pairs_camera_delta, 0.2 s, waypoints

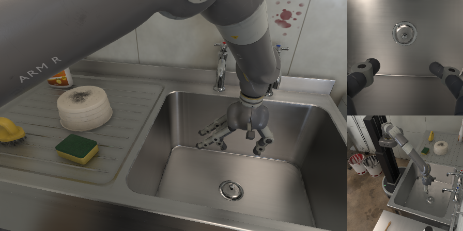R 208 98 720, 3 77 63, -97 -12 19, 79, tips 0 -53 176, 30 123 158, 0 50 178, -30 123 158. Camera 734, -1 -81 -58

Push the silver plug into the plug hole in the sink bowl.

done
